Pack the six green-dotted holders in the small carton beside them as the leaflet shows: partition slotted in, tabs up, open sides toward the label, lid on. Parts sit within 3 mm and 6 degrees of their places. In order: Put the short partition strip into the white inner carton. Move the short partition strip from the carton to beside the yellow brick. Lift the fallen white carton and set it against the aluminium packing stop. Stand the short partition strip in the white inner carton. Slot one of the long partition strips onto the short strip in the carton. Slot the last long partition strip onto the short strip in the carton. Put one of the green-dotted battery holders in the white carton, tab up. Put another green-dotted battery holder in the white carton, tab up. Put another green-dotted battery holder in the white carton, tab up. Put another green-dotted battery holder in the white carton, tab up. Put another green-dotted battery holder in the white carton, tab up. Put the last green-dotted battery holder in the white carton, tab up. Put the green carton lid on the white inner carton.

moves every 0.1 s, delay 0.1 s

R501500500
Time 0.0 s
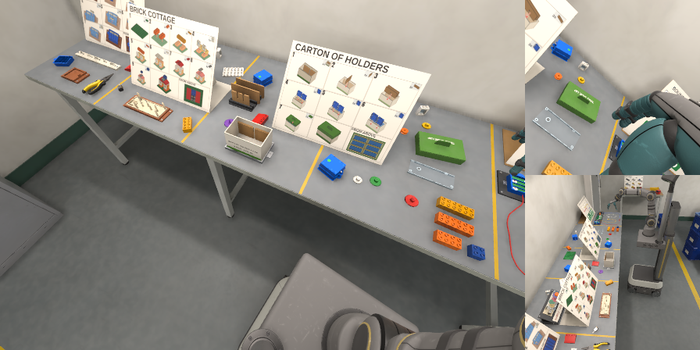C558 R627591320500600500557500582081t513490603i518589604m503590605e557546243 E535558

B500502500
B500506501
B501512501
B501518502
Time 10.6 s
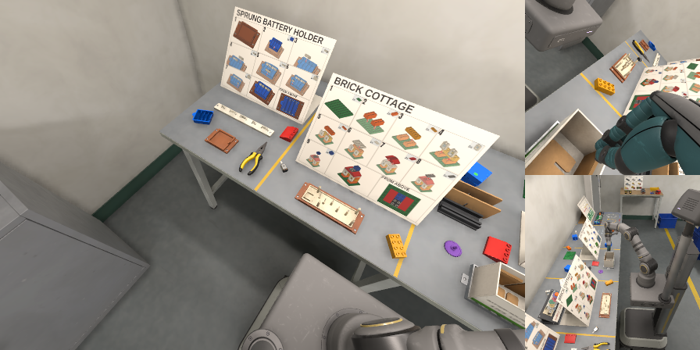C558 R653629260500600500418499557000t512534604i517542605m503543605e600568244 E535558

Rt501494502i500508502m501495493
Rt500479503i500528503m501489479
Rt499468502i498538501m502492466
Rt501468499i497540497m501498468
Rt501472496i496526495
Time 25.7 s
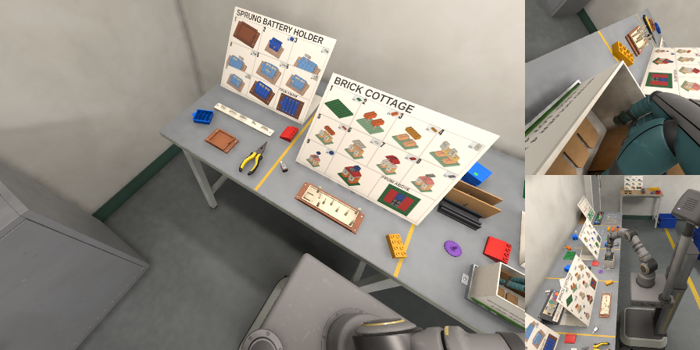C558 R654656265511598516420499560059t513490603i513586605m505537563e603572242 E535558

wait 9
R500508499
R500516499
R500521499
R501519500
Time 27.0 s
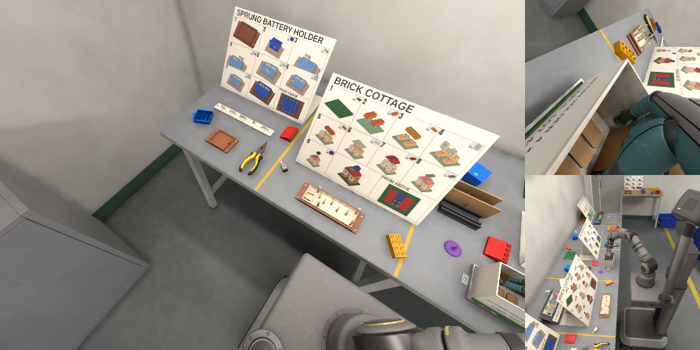C558 R654658264511598516420499560059t513490603i513586605m505537563e604573242 E535558

R500514500
R500510500500500500500
R500507500
R500506500
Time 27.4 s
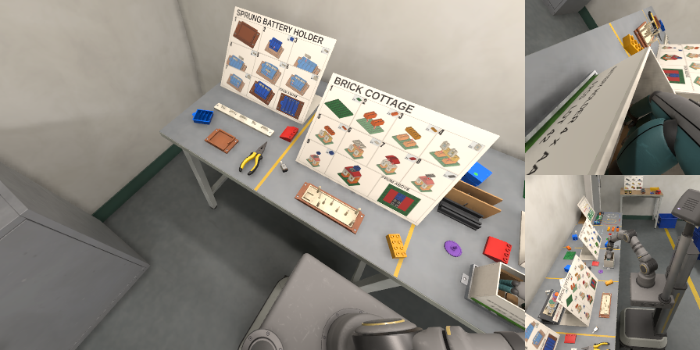C558 R654664264511598516420499560059t513490603i513586605m505537563e606575242 E535558

Ri500503499
Ri500504499
hold
Ri500504499
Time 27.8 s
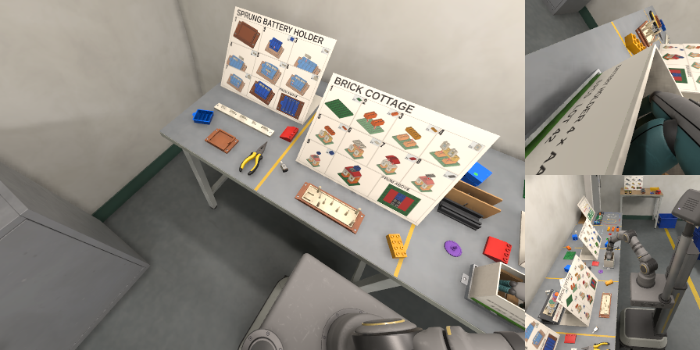C558 R654665264511598516420499560060t512489603i513588604m505537563e606576242 E535558

hold
Rt500502501i500498501
Rt500505502i500495502
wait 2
Ri500495501
Rt500505501
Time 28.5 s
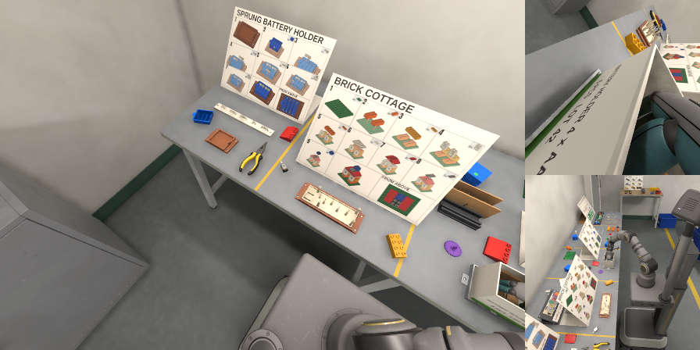C558 R654665264511598516420499560059t512490603i512588604m505537563e606576242 E535558

Rt501508501
Ri501492501
Rt501509501i501492501
Rt501509501i501492501
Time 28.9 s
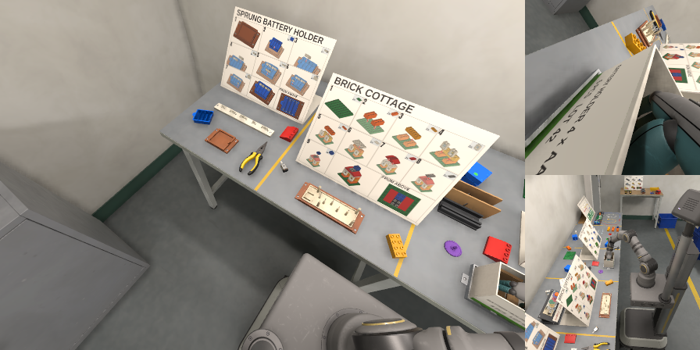C558 R654665264511598516420499560058t512491603i512586604m505537563e606576242 E535558

Rt501504501i501496501
Rt501507502i501492502m500500499
Rt501511502i501488502m500500497
hold
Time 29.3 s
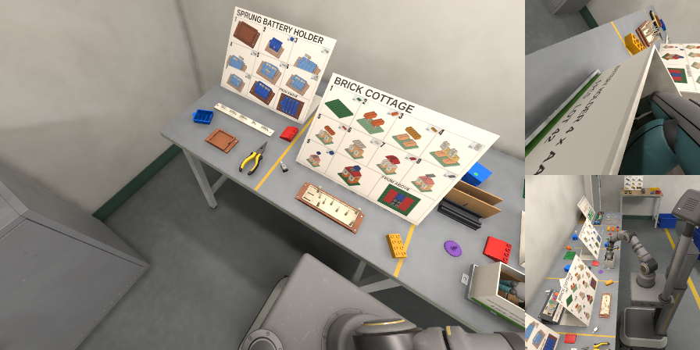C558 R654664264511598516420499560053t512494604i512583605m505537562e606576242 E535558

Rm500500497
Rm500500497
Rt502510502i501491502
hold
Rm500500497
hold
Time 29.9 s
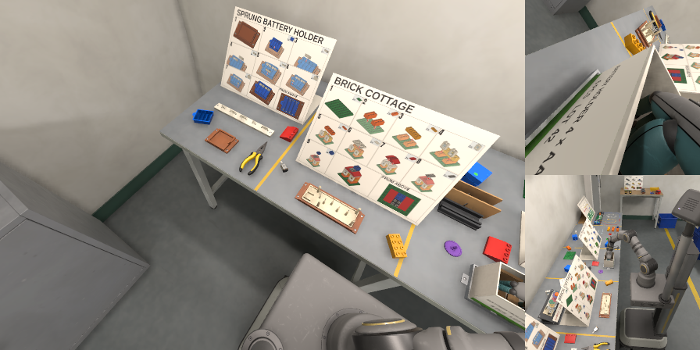C558 R654664264511598516420499560053t512494604i512582605m505537557e606576242 E535558

hold
R500500501
R500497501
R500494501i500491501
R500491501t501509501
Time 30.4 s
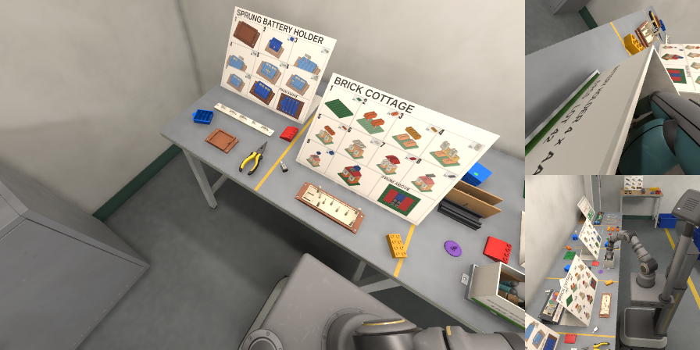C558 R654664264511598516420499560052t512495604i513582605m505537555e606575242 E535558

R500490500t500507501m500500499
R500489500
R499489499t500502500i501498500
R499489499t500495499i500503499m500500508
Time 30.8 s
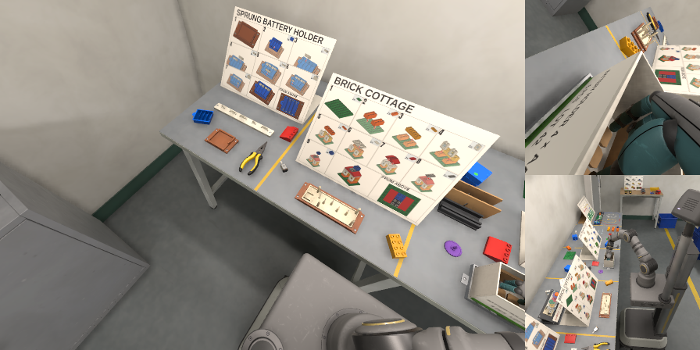C558 R654661264511598516420499560039t513504606i512573606m505537554e605574242 E535558

R499492499t500498499i500500499
Ri500499499m500500507
Rt500501499i500497500
Rt500502499i500495500
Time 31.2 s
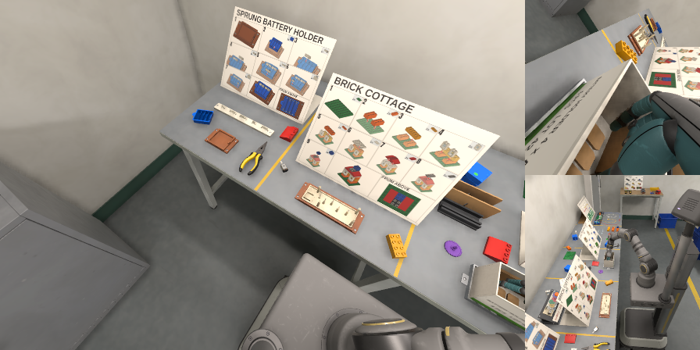C558 R653658264511598516420499560040t513502605i513573605m505537562e603572242 E535558

Rt500503500i500495500
Rt500505500i500495500
Rt500505500i500495500
Ri500495500
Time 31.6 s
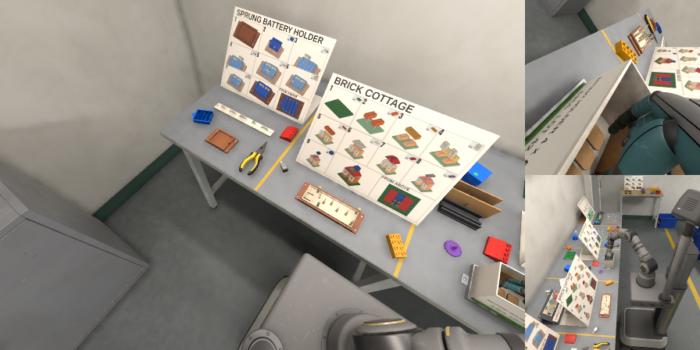C558 R653658264511598516420499560035t513505605i513568605m505537562e604572242 E535558

Rt500504500i500495500
Rt500505500i500495500
Rt500505500i500495500
Rt500505500i500495500
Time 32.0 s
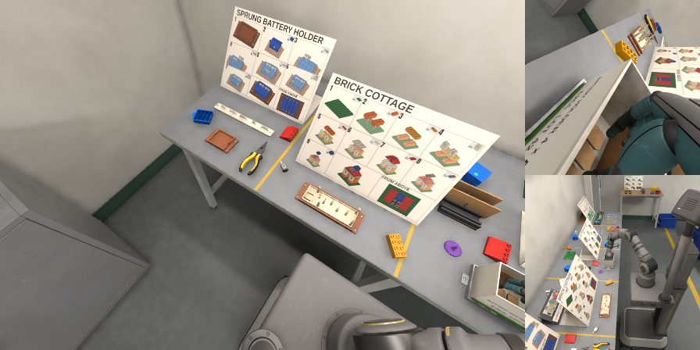C558 R653658264511598516420499560026t513511604i513561605m505537562e604572242 E535558

Rt500505500i500495500
Rt500505500i500495500
Rt500504500i500495500
Rt499504500i500495500
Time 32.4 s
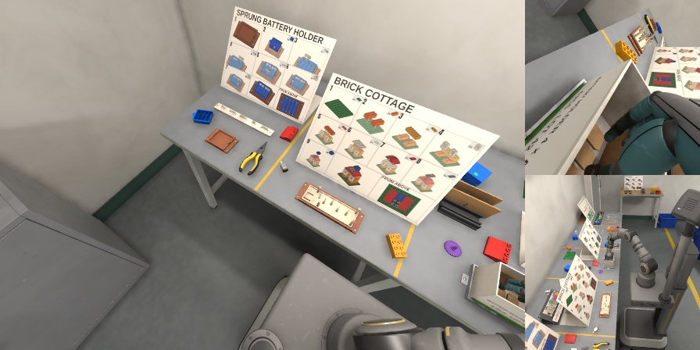C558 R653658264511598516420499560019t513515604i513557605m505537562e604572242 E535558

Rt499505500i500495500
Ri500494500
Rt500505500i501494500
Rt500505500i501494500
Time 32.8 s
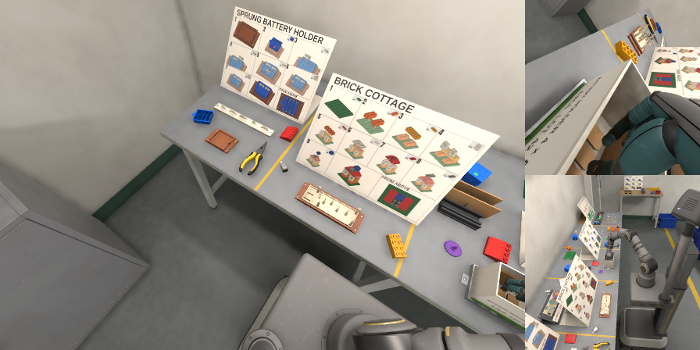C558 R653658264511598516420499560010t512521605i513550606m505537562e604572242 E535558

Rt500505500i501494500
Rt500505500i500495499
Rt500505500i500496499
Rt500505500
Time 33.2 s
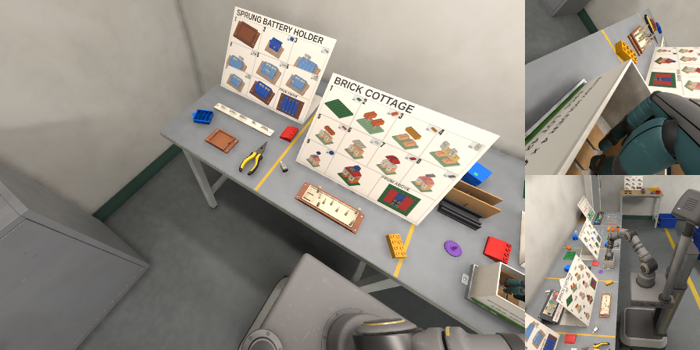C558 R653658264511598516420499560002t513526605i514544606m505537562e604572242 E535558

Rt500501500i500504501
Rt499488502i498519503
Rt499473501i498531502
Rt500466499i499539498
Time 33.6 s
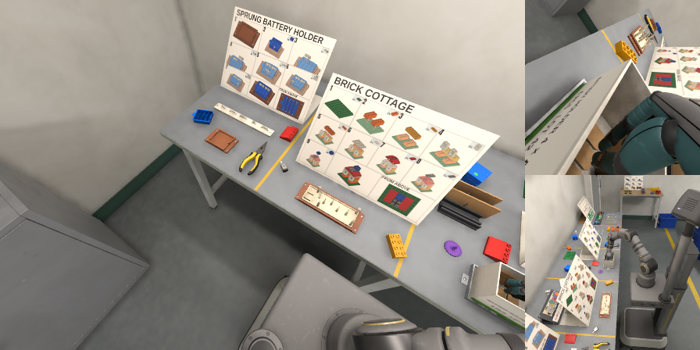C558 R653658264511598516420499560002t513527605i514547606m505537562e604572242 E535558

Rt501473498i500528497
Ri501518497
Rt500491498i500508498
Ri500504499
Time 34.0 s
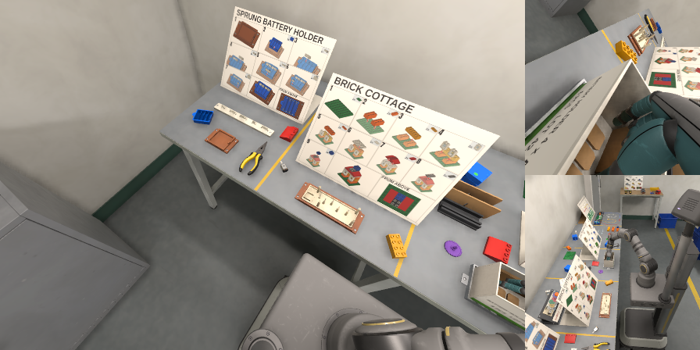C558 R653658264511598516420499560056t513493604i513587605m505537562e604572242 E535558

Rt500497499
Rt500501501i500498501
R499496498496499502500t500507501i500493501
R499492496491497505500t500511497i500488494
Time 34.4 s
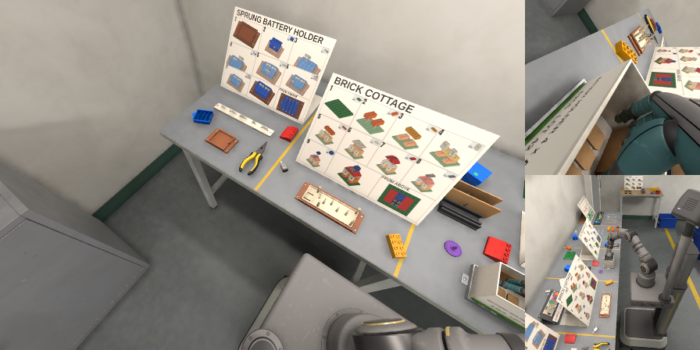C558 R653658264511598516420499560060t513490603i513588604m505537562e604572242 E535558

R499492496491497505500t500512494i500488491
R500495499494498504500i500489487
Rt501504495i501490491
Rt497497492i501490495
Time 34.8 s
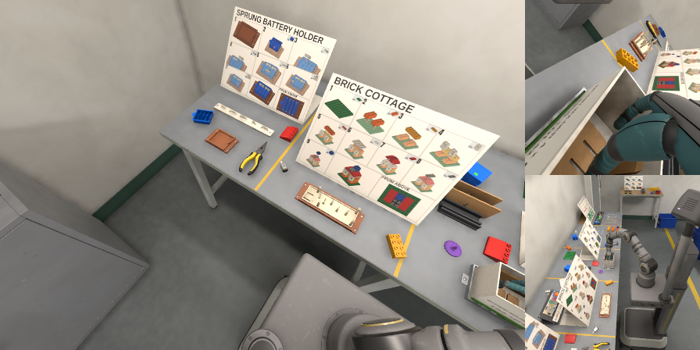C558 R653656262506600508419500558034t516508603i513572597m505537562e604573243 E535558

Ri501490498
Rt499498487i501494499
R500500500t499506492i500496500
Rt500511495
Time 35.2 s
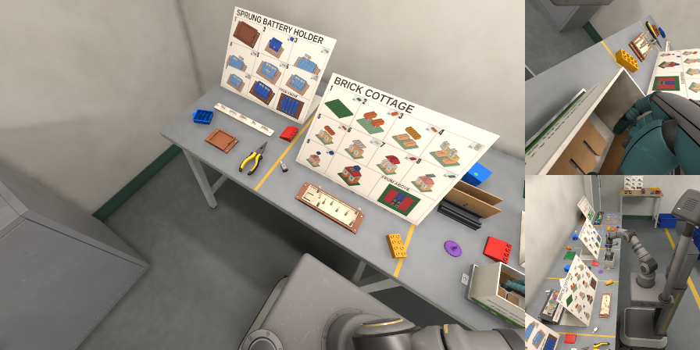C558 R653656262505600507419500558029t513507594i514560591m505537562e604573244 E535558

Rt501511497
Rt500501500i500497499
Rt500496500i500500499
Rt500501500i500501500
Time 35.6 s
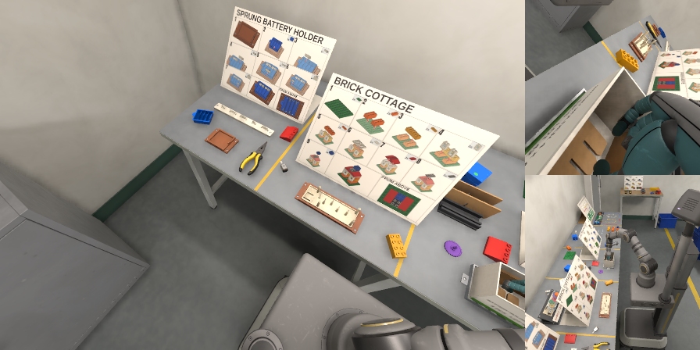C558 R653656262505600507419500558019t513517591i514559592m505537562e604573244 E535558

Rt501504499
hold
Rt500502499i500498499
Rt500506498i501492497m500500498
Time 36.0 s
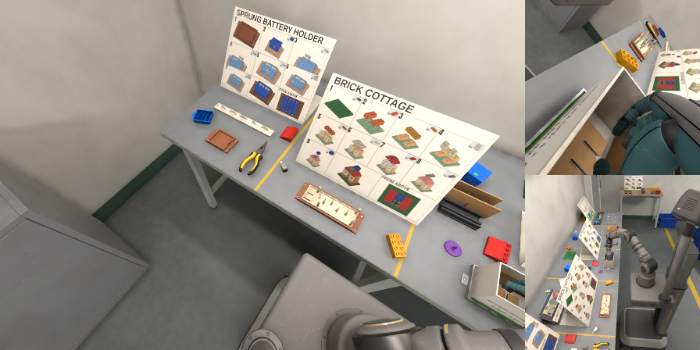C558 R653656262505600507419500558018t514518590i514560591m505537562e604573244 E535558

Rt500501500i500499500m500499500
Ri499502501m500500501
Ri499504502m500500501
hold
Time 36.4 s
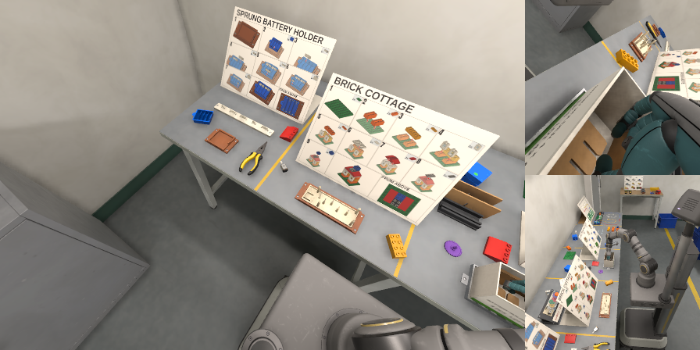C558 R653656262505600507419500558014t514520590i514557591m505536562e604573244 E535558

Ri500501500
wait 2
R500505501501501500500t500502500i500499500
R500509501502502501500t500504499i500496499m500500499
R499513501503502502500t500502500i500498500m499500500
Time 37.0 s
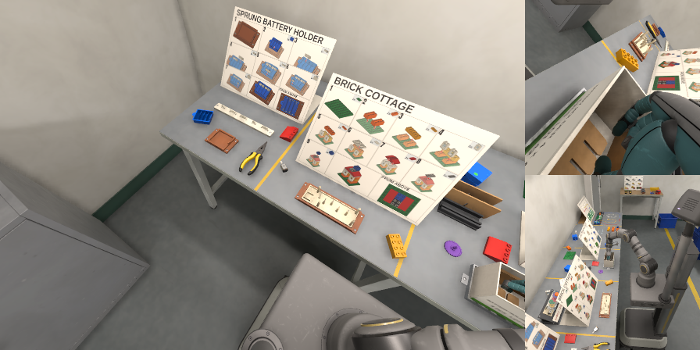C558 R653656263505600507419500559015t514520590i514559591m505537562e604574244 E535558

R500512501503502502500t500503499i500496499m500500499
R500509501t501508498i501492497m500500498
Rt500499500i500499500m500500501
Rt500498501i500502501m500500501
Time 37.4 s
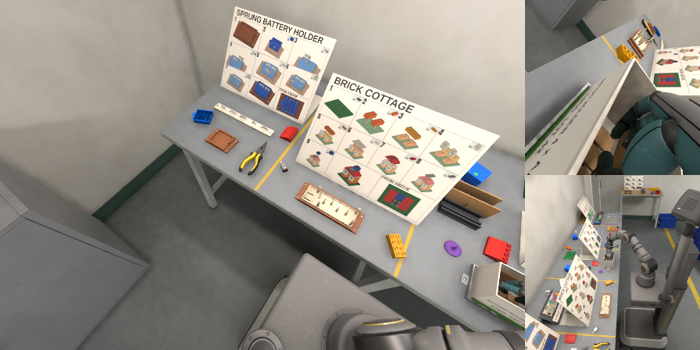C558 R653661263503599510420496560006t515526589i515552590m505536561e606576243 E535558

hold
hold
R500507500
R500513500
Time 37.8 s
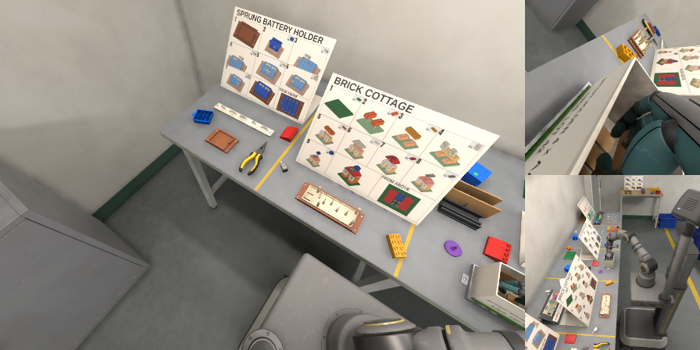C558 R653661263503599510420496560012t514522590i515556591m505536562e606576243 E535558

R500516500
R500512501
R500508501
R500505500
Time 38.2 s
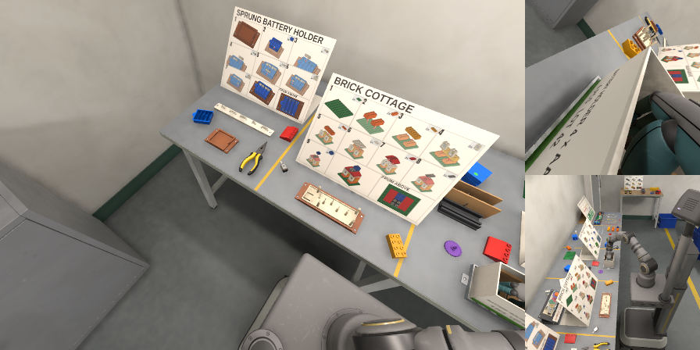C558 R653665263503599510420496560012t514522590i515556591m505536562e607579243 E535558

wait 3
R500501501
R500502501
hold
R500502500t501502500i500498500
Rt500505500i500495500
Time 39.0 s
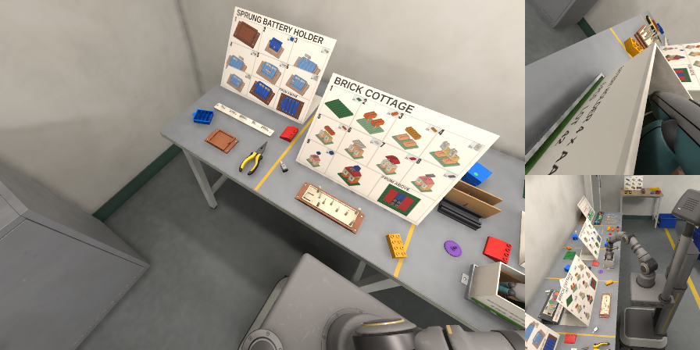C558 R653667263503599510420496560012t514522590i515556591m505536562e608579243 E535558

hold
Ri500496501
Ri500501500
hold
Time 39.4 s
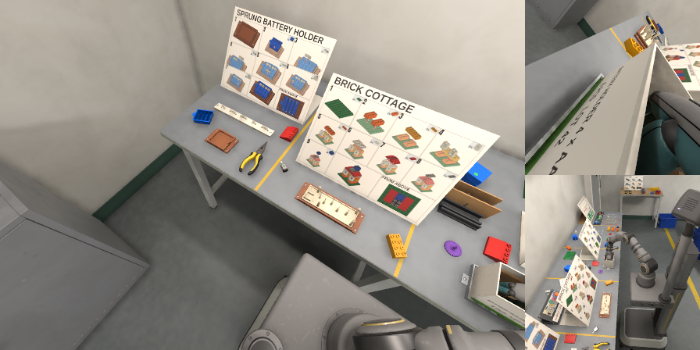C558 R653667263503599510420496560005t514527590i515553592m505536562e608579243 E535558

Rt501502501
hold
hold
Rt500502501
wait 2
Rt501502500
hold
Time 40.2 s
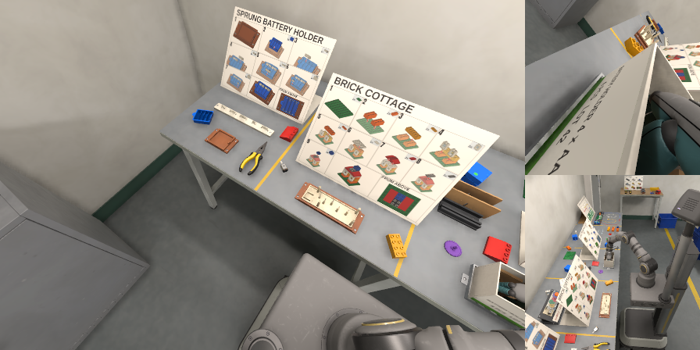C558 R653667263503599510420496560002t514531590i515555591m505536562e608579243 E535558

hold
Rt500501501
Rt500501501
Rt500501501
Rt500502501
hold
Rt500502501
hold
Rt500502501
hold
Rt500499500i500499500
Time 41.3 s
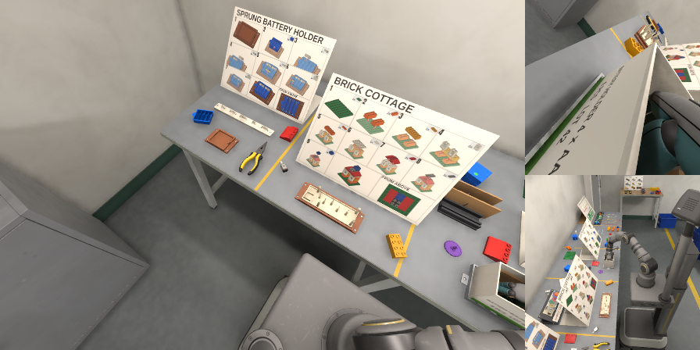C558 R653667263503599510420496560000t515536590i515555591m505536562e608579243 E535558

Rt500500499i500496499m500500498
Rt501501499m500500497
hold
Rm500500497
Ri500498500m500500497
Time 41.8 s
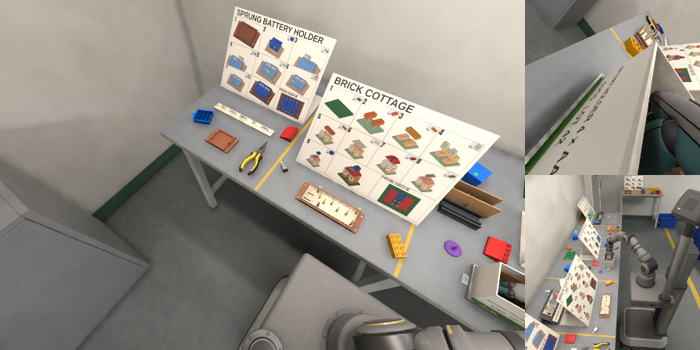C558 R653667263503599510420496560000t515537589i515551590m505536559e608579243 E535558

hold
Rm500500497
Rt500501500i500498500
hold
Rm500501499
R500497500t500501500m500501499
R500493500i500499500
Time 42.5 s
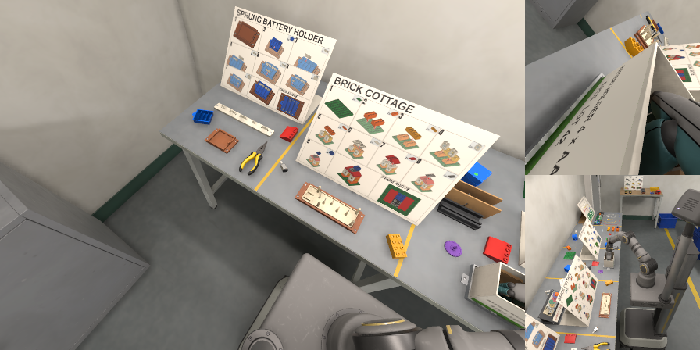C558 R653667263503599510420496560000t515538589i515549590m505537555e608580243 E535558

R500489500
R500487501t500501500i500498500
R500485501t499499501i500500501m500499508
R500484501i500497501
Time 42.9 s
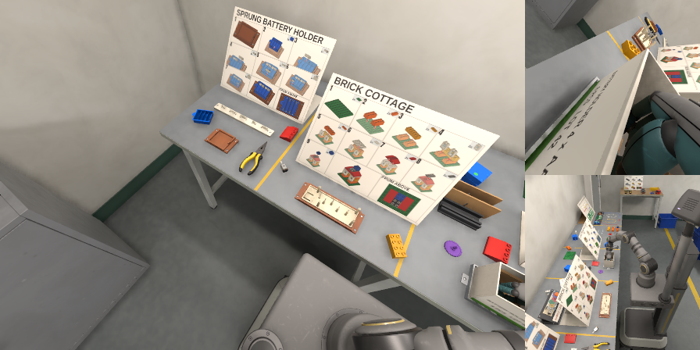C558 R653664263503599510420496560000t516538589i515549590m505538554e607578242 E535558

R500488500t499499501i500496501
hold
Ri501495500
Rt500501499i500498499
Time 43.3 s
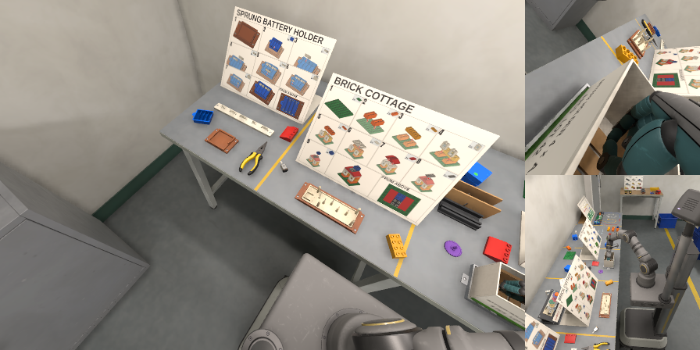C558 R653660263503599510420496560000t515536591i515546592m505536562e606576242 E535558

Rt501503498i501497498m500500498
hold
R501500500t500503499
R503502498t500497500i500503499
R505504496501500500500t499488501i498510500m500500501
Rt499483501i498514500m500500502
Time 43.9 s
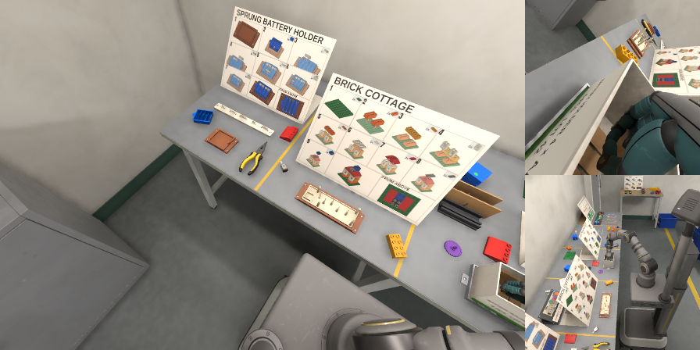C558 R653660262503599510420496560000t515535590i516547591m505536560e607577242 E535558

Rt499485501
hold
Rt500496500
Rt500499499
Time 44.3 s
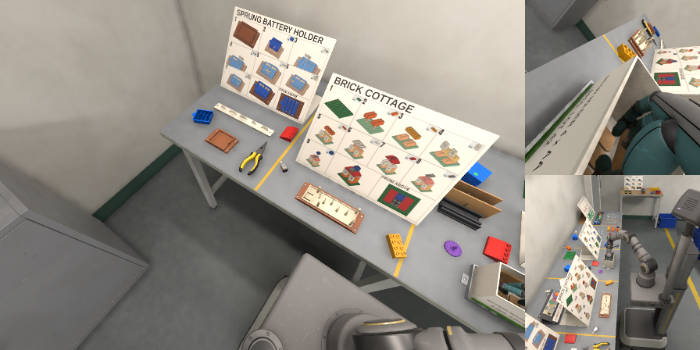C558 R654661262503599511420496560016t514520591i514560592m505536562e607577242 E535558

hold
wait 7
R500507500
R500514500
R499516500
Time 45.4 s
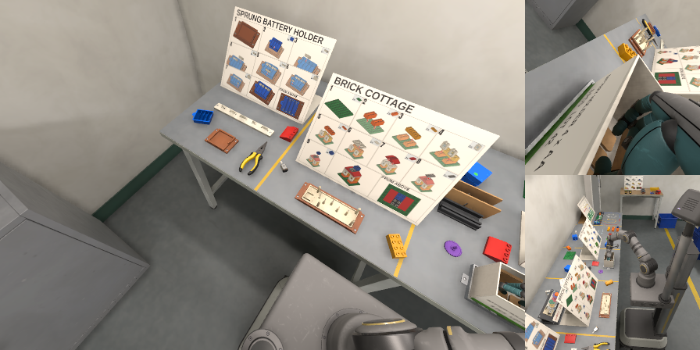C558 R654663262503599511420496560016t514519590i514560592m505536562e608578242 E535558

R500513500
R500508500
R500505500
hold
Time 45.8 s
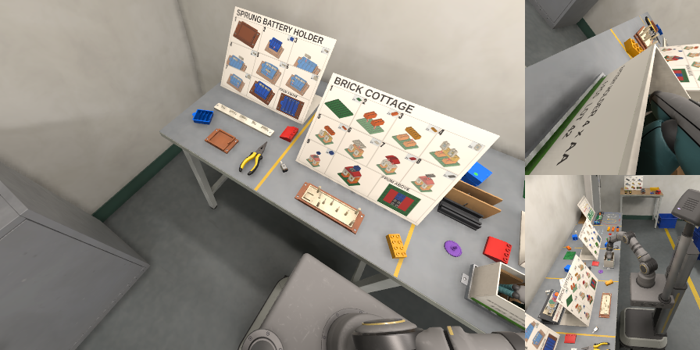C558 R654666262503599511420496560016t514519590i514560592m505536562e609580242 E535558

hold
hold
R500501500501500502500
Rt501499501
R500501500501500502500
